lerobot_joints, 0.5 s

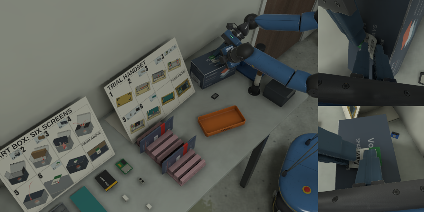R joints -9 44 34 52 -48 103, 758 29 125, 46 67 -58, 85 -52 8, 0. L joints -8 31 67 18 -62 61, 730 64 130, 54 -35 -77, -64 42 -64, 12. Torso joints 725. Base. Camera 430 1315 1390, 27 -55 -79, -89 -45 0
{"right_j1.pos": -9.4, "right_j2.pos": 44.4, "right_j3.pos": 34.0, "right_j4.pos": 51.9, "right_j5.pos": -48.0, "right_j6.pos": 103.0, "right_grip.pos": 0, "left_j1.pos": -8.0, "left_j2.pos": 30.6, "left_j3.pos": 67.0, "left_j4.pos": 18.0, "left_j5.pos": -61.7, "left_j6.pos": 61.3, "left_grip.pos": 13, "t1.pos": 725.0, "forward.pos": 0.0, "left.pos": 0.0, "turn_left.pos": 0.0}

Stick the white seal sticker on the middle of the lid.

{"right_j1.pos": -9.4, "right_j2.pos": 45.0, "right_j3.pos": 32.1, "right_j4.pos": 52.1, "right_j5.pos": -47.6, "right_j6.pos": 102.3, "right_grip.pos": 2, "left_j1.pos": -7.4, "left_j2.pos": 29.0, "left_j3.pos": 72.2, "left_j4.pos": 17.7, "left_j5.pos": -65.4, "left_j6.pos": 62.0, "left_grip.pos": 13, "t1.pos": 724.8, "forward.pos": 0.2, "left.pos": 0.1, "turn_left.pos": 0.0}
